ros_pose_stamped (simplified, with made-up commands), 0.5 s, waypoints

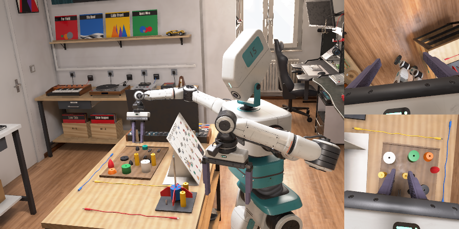R 504 -498 166, 18 31 -94, 85 -53 -1, 37. L 365 393 283, 0 0 -100, 70 -71 0, 128. Base. Camera 780 1282 890, -25 -92 -31, -96 29 -7
right_pose: {position: {x: 0.5041, y: -0.4978, z: 0.1658}, orientation: {x: -0.862, y: -0.475, z: -0.154, w: 0.093}}
right_gripper: {position: 0.0371}
left_pose: {position: {x: 0.3650, y: 0.3928, z: 0.2827}, orientation: {x: 0.926, y: 0.378, z: -0.001, w: 0.002}}
left_gripper: {position: 0.1280}
base: {forward: 0.0000, left: 0.0000, turn_left: 0.000}

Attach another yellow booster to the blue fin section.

right_pose: {position: {x: 0.5128, y: -0.5263, z: 0.1038}, orientation: {x: -0.836, y: -0.521, z: -0.143, w: 0.094}}
left_pose: {position: {x: 0.3650, y: 0.3927, z: 0.2826}, orientation: {x: 0.926, y: 0.378, z: -0.002, w: 0.002}}
